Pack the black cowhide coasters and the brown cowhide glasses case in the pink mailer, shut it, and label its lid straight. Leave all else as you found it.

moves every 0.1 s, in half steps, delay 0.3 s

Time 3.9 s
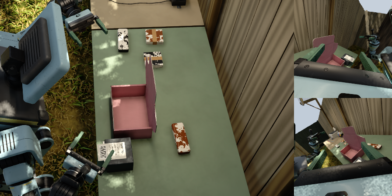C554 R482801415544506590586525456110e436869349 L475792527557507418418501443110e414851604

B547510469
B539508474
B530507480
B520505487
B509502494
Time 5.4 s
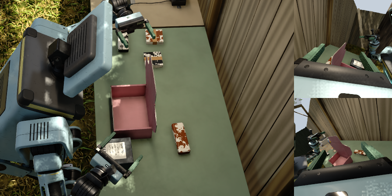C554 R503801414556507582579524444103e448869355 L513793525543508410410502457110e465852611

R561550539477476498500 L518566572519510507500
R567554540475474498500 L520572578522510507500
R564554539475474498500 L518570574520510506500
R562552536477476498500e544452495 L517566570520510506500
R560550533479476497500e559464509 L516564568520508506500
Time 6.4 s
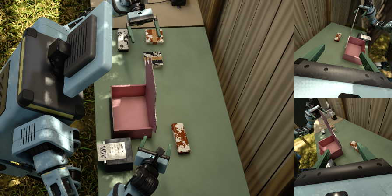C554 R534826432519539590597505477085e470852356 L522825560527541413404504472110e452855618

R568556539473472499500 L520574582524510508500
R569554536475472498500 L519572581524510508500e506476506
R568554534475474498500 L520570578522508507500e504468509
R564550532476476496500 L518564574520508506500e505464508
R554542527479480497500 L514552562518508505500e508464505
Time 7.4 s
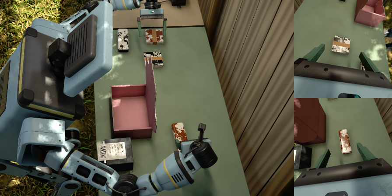C554 R565850450486572568598500519085e505842392 L530858597508570429401500489110e455844620

hold
hold
hold
Re497482485
Re494472476
R501498497e494468476
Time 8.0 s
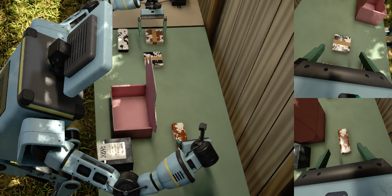C554 R565851450486572568598500519085e505842392 L531858597508571430401500489110e455843620

R501500497e494470480
Re495468482
Re493470483
Re496468486
Re494468487
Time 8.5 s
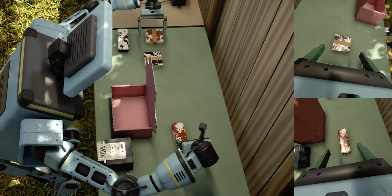C554 R565851450486572568598500519085e504834386 L531858597508571430401500489110e455843620

Re496468491
Re493466490
R501500497e495468492
Re497470495
Re495470496
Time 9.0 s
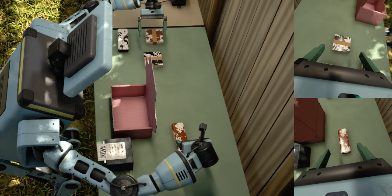C554 R565851450486572568598500519085e502825383 L531858597508571430401500489110e455843620

Re493464497
Re494466499
Re497470499
Re496476501
R500498500
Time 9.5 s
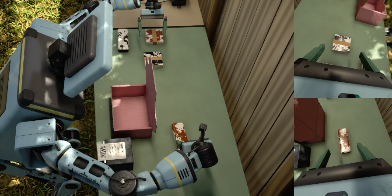C554 R565850450486572568598500519085e501816383 L531857597508571430401500489110e455843620

hold
hold
hold
R498510508 L502510492
R497522517 L502522482
R493542533e502510503 L504544466
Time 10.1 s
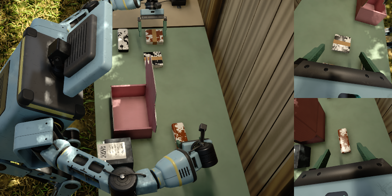C554 R565851449486572568598500519085e501814383 L531858597508571430401500489110e455843620

R490558547e505514508 L506562451
R488570558 L507570445
R487576561501502497500 L508568447
R487574556 L505560453
R488566551500500500500 L502550463
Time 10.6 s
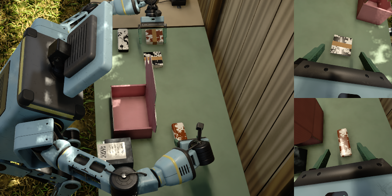C554 R563861458486572568598500519085e503818385 L531869588507571430401500489110e453851619

R491554542 L502536475
R495544532 L503526483
R496534524 L502514492
R497526517
R498512508 L500498500
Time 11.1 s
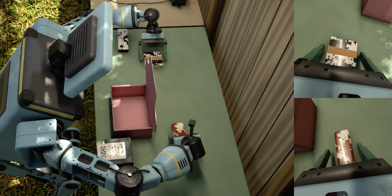C554 R560878472487572568598500519085e506826390 L533882578508571430401500489110e453857617

hold
hold
hold
R499504503500500500460 L500500500500498500460
R499502503500500500460 L500500500500498500460
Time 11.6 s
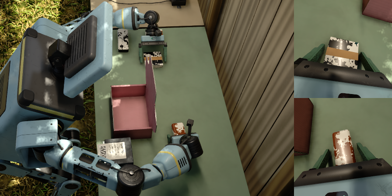C554 R560882474487572568598500519085e507827391 L533883577508571430401500489110e453857617

R501500502501502497460 L500502500500500500460
R501500502501502497460 L500502500500502500460
R503500501500500500460 L500500500500500500490
R502502499500500500490 L500500500500500500490
R500500500500500500490 L501502502500500500490
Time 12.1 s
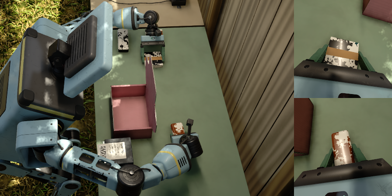C554 R560882475487572568598500518054e506827391 L533883577508571430401500488090e452857617

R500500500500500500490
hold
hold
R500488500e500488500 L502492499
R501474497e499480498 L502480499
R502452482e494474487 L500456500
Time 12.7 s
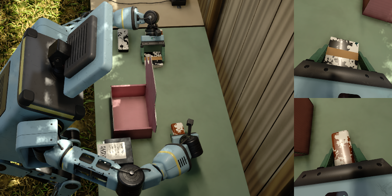C554 R560882475487572568598500519054e507827391 L533883577508571430401500488090e452857617

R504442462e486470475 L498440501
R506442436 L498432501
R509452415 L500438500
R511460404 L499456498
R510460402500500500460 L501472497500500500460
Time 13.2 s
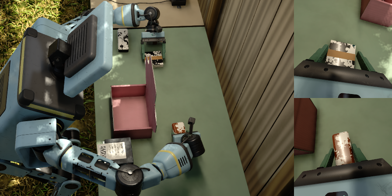C554 R561872469487572568598500519056e504821387 L533873577508571430401500488090e454852618

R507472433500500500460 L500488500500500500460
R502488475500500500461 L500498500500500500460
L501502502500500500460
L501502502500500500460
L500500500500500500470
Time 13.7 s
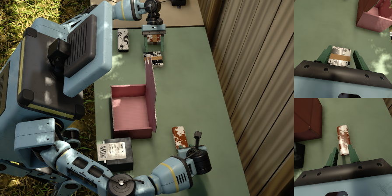C554 R563862447488572569598499518018e499819379 L533864577508571430401500488052e455850618

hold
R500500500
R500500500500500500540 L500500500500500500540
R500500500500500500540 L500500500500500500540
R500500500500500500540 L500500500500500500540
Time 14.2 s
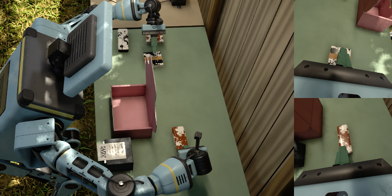C554 R563862448487572569598500518000e499819379 L533865577508571430401500488000e455850618

R500500500500500500540 L500500500500500500540
R500500500500500500540 L500500500500500500540
R500500500500500500539 L500500500500500500540
L500500500500500500540
L500500500500500500539
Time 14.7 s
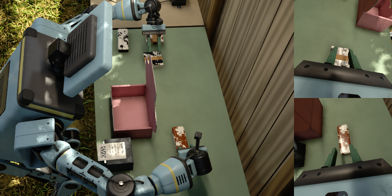C554 R563862448487572568598500518053e499819379 L533865577508571430401500488049e455850618

hold
hold
hold
hold
hold
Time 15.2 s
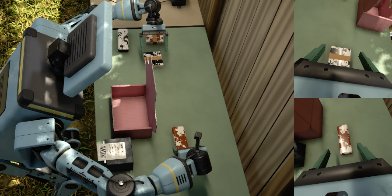C554 R563862448487572568598500518085e499819379 L533865577508571430401500488110e455850618

hold
R499504506
R498512516
R496524534500502500500 L500506500
R495538554 L501518502
R494548564500502500500 L501536502
R493552562500502500500 L501552502
R493550552 L500560500
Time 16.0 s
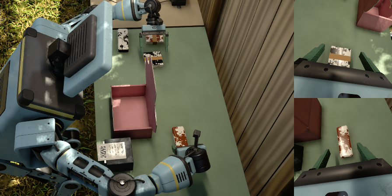C554 R562867455488572569598500517085e501821381 L533866577508571430401500488110e455850618

R495546539500502500500 L500558500
R495538529 L500548500
R497530521 L500534500
R497520514e508502512 L500522500
hold
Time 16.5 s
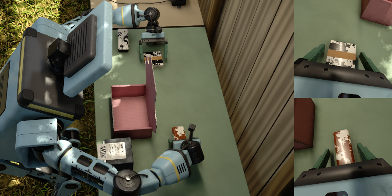C554 R561880468489572569599500516085e504827386 L533880577508571430401500488110e453855617

L500502500
hold
hold
R500502500500500500460 L500500500500500500460
R500502500500500500460 L500500500500500500460
R500500500500500500460 L500500500500500500460
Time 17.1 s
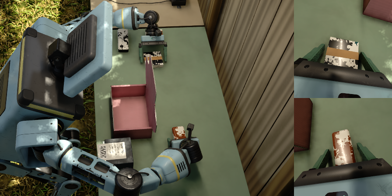C554 R560882469489572569599500516085e505827387 L533883577508571430401500488110e452857617

R503500501500500500460 L500500500500500500460
R501500502500500500460 L500500500500500500490
R500500500500500500490 L500500500500500500490
R500500500500500500490 L500500500500500500490
R500500500500500500490
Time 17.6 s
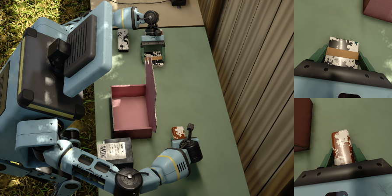C554 R560882469489572569599500516054e505827388 L533883577508571430401500488091e452856617

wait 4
R500488500 L500490500
R501474497 L500478500
R503452483 L500456500
R505440463 L500440500
R507442433 L500432500
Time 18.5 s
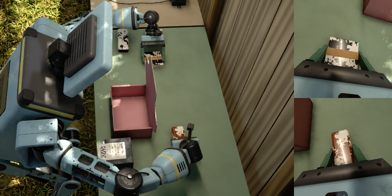C554 R560881469489572569599500516054e505826387 L533882577508571430401500488091e453856617

R508452414 L500436500
R511458404 L500450500
R511460404e478484469 L500470500
R509460404e480482473 L498486501
R510458405e481482479
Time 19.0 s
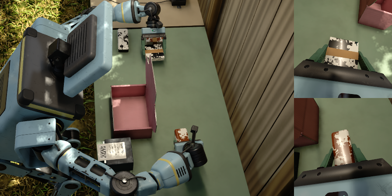C554 R562867454489572569599500516054e500821379 L533867578508571430401500488091e455850618

R509462411
R507466424
R504478445
R504486466
R502492484
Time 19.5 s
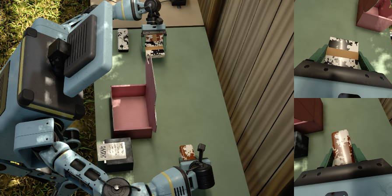C554 R565856429489572569599500516054e495817373 L533864578508571430401500488091e455850618

hold
R500500500
hold
B499500500
B492499500
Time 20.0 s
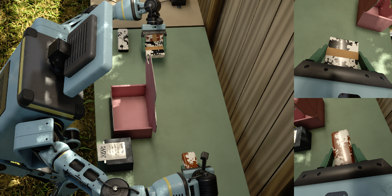C554 R566853422489572569599500516054e495817373 L533865578508571430401500488091e455850618

B478498500
R494496499500502500500 B462497500
L492492498 B450496500
B444496500
B444496500
B450496500
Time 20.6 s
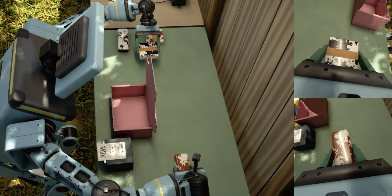C554 R552854419489572569599500516054e481817370 L519865575508571430401500488091e441850615

B459497500
B473498500
B488499500
hold
hold
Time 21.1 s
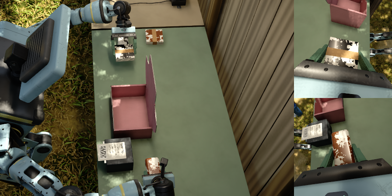C554 R527853414490572569599499515054e457817365 L494864570509571430401500488091e417850610

hold
hold
hold
hold
hold
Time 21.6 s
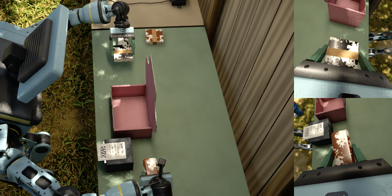C554 R527853415489572569599500516054e457817365 L494865570508571430401500488091e417850610

R494498509 L501496487
R485498522 L503492472
R471496540500502500500 L508488447
R460496560 L513482425
R450494573502502499500 L514478407
R445494581502502499500 L511474400
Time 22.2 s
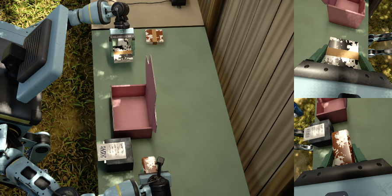C554 R525853418489572569599500515054e454816363 L495864566508571430401500488091e418850609

R442494583500502500500e485486488 L509472396
R442494583500502500500e492482495 L509472396
R448492577 L509472396
R456494567503502501500 L508474395
R467496548 L510478395
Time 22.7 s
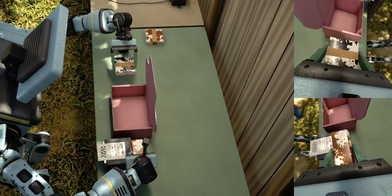C554 R511852438491572569599500513054e450814359 L498858539508571430401500488091e429851601

R480498528500502500500 L512486394
R492498513 L518492395
L521500398
L522510406
L523516418
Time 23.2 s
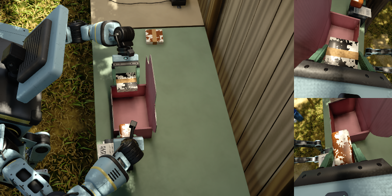C554 R501851452492572569599500511054e451812360 L501853511508571430401500489091e442850586

L519514442
L511510466
L506506487
hold
L500498500
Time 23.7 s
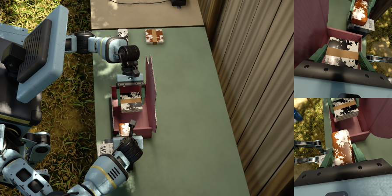C554 R501851452492572569599500511054e451812360 L507856489508571430401500489091e449850573

hold
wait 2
L499508503
L501522502
L503544501
L502562499500502500500
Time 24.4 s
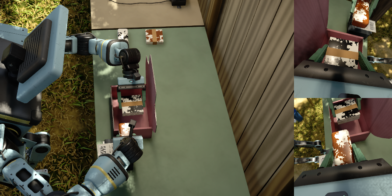C554 R501851452492572569599500511054e451812360 L507857488508571430401500488091e449850572

L500574500
L501576502
L501568502
L500554500
L498536501
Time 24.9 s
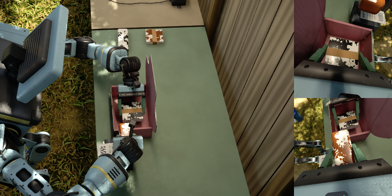C554 R501851452492572569599500511054e451812360 L507874488507571430401500489091e446858573

L498522501
L500510500
hold
R500500500
hold
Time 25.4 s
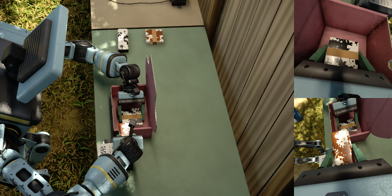C554 R501851452492572569599500511054e451812360 L507883488508571430401500489091e444862573

L500500500
hold
hold
hold
L500498500
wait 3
L500498500500500500511
L500500500
hold
L500496500
L500486500
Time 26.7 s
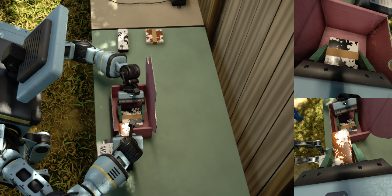C554 R501851452492572569599500511054e451812359 L507882488508571430401500489101e444862573

R501500509 L499460498
R503502519 L499430498
R505504544 L497410509
R507506569 L491406523500498500500
R510508589 L481418548500496500500
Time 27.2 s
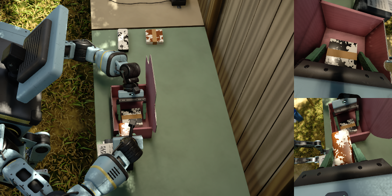C554 R501851453492572569599500511054e452812361 L507876488508571430401500489102e446858573

R511510600e545486569 L470438575501496502500
R511512605 L466454591503494501500
R512510607 L470458596503494501500
R511510600 L477458596501494502500
R510508592 L483456597501494502500
